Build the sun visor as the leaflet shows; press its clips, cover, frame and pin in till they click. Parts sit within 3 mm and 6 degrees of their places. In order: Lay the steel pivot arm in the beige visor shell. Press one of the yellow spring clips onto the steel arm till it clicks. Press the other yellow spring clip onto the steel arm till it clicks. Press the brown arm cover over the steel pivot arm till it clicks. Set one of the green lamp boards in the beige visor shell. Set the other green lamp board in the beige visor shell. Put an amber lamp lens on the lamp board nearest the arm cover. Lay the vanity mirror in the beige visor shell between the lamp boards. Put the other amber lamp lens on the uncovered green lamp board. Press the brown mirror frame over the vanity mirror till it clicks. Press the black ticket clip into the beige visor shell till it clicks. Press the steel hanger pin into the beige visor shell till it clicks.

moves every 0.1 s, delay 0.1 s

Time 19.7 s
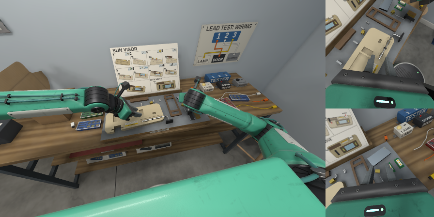C548 R538616372516565574598501479034e617607313 L466608338545579543563506423030e359548276 E488548

R487515497498512500500e478490521 L447481497504488496500
R492511497498507500500e487495512 L448482497504488497500
R497507499e496495506 L449482497504487497500
R500504499e502495503 L448482497504487496500
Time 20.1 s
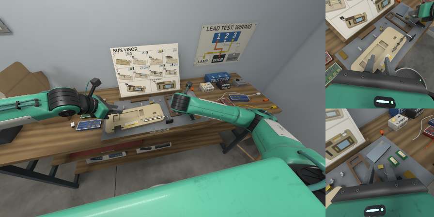C548 R534622371525566571594500467034e611604320 L444601337540573555577506436030e347549253 E488548

R501503499e503493503 L447483497504488496500
R500502499e501492504 L447483497504488497500
Re502493503 L448482497504487497500
L447481497504487496500
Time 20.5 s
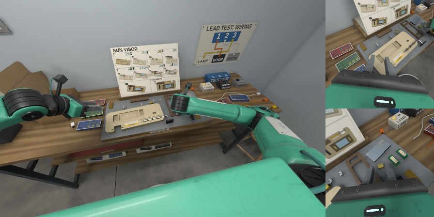C548 R534623371524566571595500467034e612601321 L421594336533568566587505452030e342552230 E488548

L447481497504487496500
R501500499 L447482497504487497500
L448483497504487497500
L456485497504490497500
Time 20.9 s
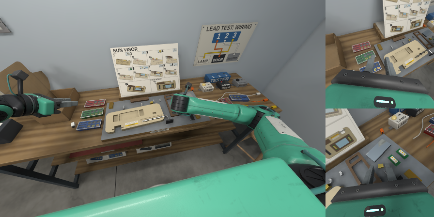C548 R534623371524567570595500467034e612601321 L401587335524562574595502467030e341555216 E488548

L466488497503492497500
L480492498502495499500
hold
L500499500
